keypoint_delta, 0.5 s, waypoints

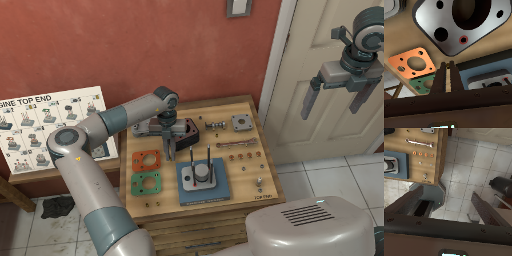R 351 633 506, 0 100 0, 99 0 12, 128. L -122 966 566, -2 95 -30, 100 0 -5, 10. Base. Camera 1017, -3 81 59, 100 4 0

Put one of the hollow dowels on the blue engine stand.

R500500500 L589347467473500497485500510 B500500500
